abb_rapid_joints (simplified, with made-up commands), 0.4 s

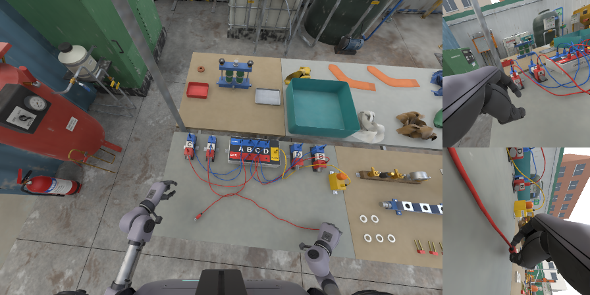R joints -48 26 74 -90 -48 105, 97 -562 26, -3 -76 -65, 94 -24 24, 1, tips 12 34 124, 21 57 125, 5 43 71, -11 40 63, -27 38 57. L joints -40 17 123 42 -28 -8, 298 239 115, 23 -40 -89, -96 6 -28, 12, tips 15 -27 125, 22 -65 125, 5 -44 74, -11 -40 66, -27 -38 60. Torso joints 606. Base. Head 0 69. Camera 216 0 893, 36 0 -93, 0 -100 0
T_ROB_R: MoveAbsJ [-47.8,25.9,73.7,-89.8,-47.8,104.8], v10, fine, tool0;
T_ROB_R: g_MoveTo 1.5;
T_ROB_R: Set_thumb [11.9,33.8,124.1];
T_ROB_R: Set_index [21.3,57.3,125.3];
T_ROB_R: Set_middle [5.0,43.3,71.4];
T_ROB_R: Set_ring [-11.4,40.0,63.5];
T_ROB_R: Set_little [-27.1,37.8,57.4];
T_ROB_L: MoveAbsJ [-39.9,17.1,122.7,42.0,-28.4,-8.4], v10, fine, tool0;
T_ROB_L: g_MoveTo 12.2;
T_ROB_L: Set_thumb [14.7,-27.3,124.6];
T_ROB_L: Set_index [22.1,-65.3,125.3];
T_ROB_L: Set_middle [5.0,-43.6,73.8];
T_ROB_L: Set_ring [-11.3,-39.7,66.1];
T_ROB_L: Set_little [-27.1,-37.8,59.5];
Set_torso [606.2];
Set_base [0.0,0.0,0.0];
Set_head [0.0,68.8];

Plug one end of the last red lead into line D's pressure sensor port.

T_ROB_R: MoveAbsJ [-50.8,30.7,90.8,-66.6,-43.7,100.7], v300, fine, tool0;
T_ROB_R: g_MoveTo 0.0;
T_ROB_R: Set_thumb [15.8,42.6,121.3];
T_ROB_R: Set_index [20.3,49.4,122.5];
T_ROB_R: Set_middle [5.0,43.3,66.4];
T_ROB_R: Set_ring [-11.4,40.1,58.7];
T_ROB_R: Set_little [-27.1,37.8,54.5];
T_ROB_L: Set_thumb [14.8,-27.3,124.7];
T_ROB_L: Set_index [22.5,-64.8,124.9];
T_ROB_L: Set_middle [5.0,-43.6,74.0];
T_ROB_L: Set_ring [-11.4,-39.7,66.2];
T_ROB_L: Set_little [-27.4,-37.7,59.0];
